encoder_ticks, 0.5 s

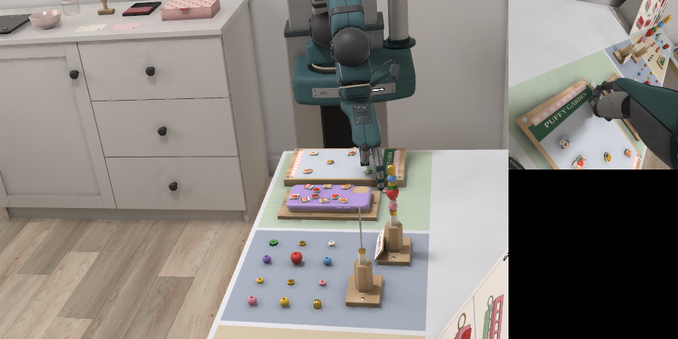R joints -7 24 105 29 0, 581 77 25, -26 -3 -97, 96 12 -26, 0, tips 33 78 94, 29 110 121, 6 40 64. Torso joints 472. Camera 1908 85 733, -87 -16 -46, -11 99 -12
1971,2319,3247,2375,2046,0,33,78,94,29,110,121,6,40,64,472

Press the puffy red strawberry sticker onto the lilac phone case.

1955,2338,3218,2386,2049,0,33,78,94,29,110,121,6,40,64,472
